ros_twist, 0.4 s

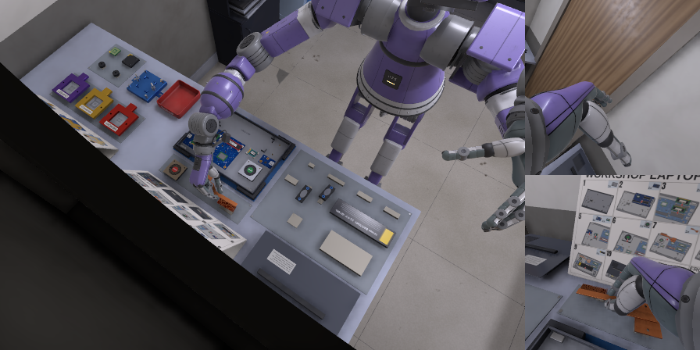R 580 -274 42, 3 49 -87, 100 1 4, 1, tips 15 35 124, 16 57 125, 6 44 65, -10 41 57. L 487 247 576, 79 -56 -24, -56 -82 5, 96, tips 15 12 123, 21 -106 124, 4 -106 125, -13 -107 122. Base. Camera 848 133 1089, -35 -28 -90, -58 81 -3

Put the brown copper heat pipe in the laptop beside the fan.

right_twist: {linear: {x: -0.157, y: -0.026, z: 0.062}, angular: {x: 0.07, y: 0.03, z: -0.04}}
right_gripper: {position: 0.000}
right_thumb: {thumb_x: 0.000, thumb_y: 0.000, thumb_z: 0.000}
right_index: {index_x: 0.000, index_y: 0.000, index_z: 0.000}
right_middle: {middle_x: 0.000, middle_y: 0.000, middle_z: -0.004}
right_ring: {ring_x: 0.000, ring_y: 0.003, ring_z: -0.002}
left_twist: {linear: {x: 0.000, y: 0.000, z: 0.000}, angular: {x: 0.00, y: 0.00, z: 0.00}}
left_gripper: {position: 0.096}
left_thumb: {thumb_x: 0.000, thumb_y: 0.000, thumb_z: 0.000}
left_index: {index_x: 0.000, index_y: 0.000, index_z: 0.000}
left_middle: {middle_x: 0.000, middle_y: 0.000, middle_z: 0.000}
left_ring: {ring_x: 0.000, ring_y: 0.000, ring_z: 0.000}
cmd_vel: {linear: {x: 0.000, y: 0.000}, angular: {z: 0.000}}
